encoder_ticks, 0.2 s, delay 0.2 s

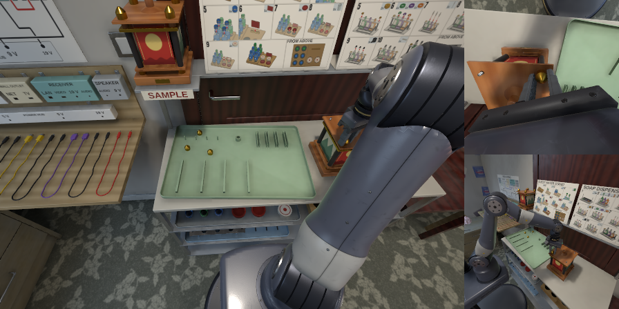R joints 34 31 78 0 71 125, 451 -259 193, 0 0 -100, -36 93 0, 24. Torso joints 492. Base. Camera 16 148 691, 62 -3 -78, -6 -100 0
2431,2398,2939,2049,2854,3475,24,492,0,0,2048

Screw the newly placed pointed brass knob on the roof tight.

2430,2400,2938,2049,2854,3483,34,492,0,0,2048
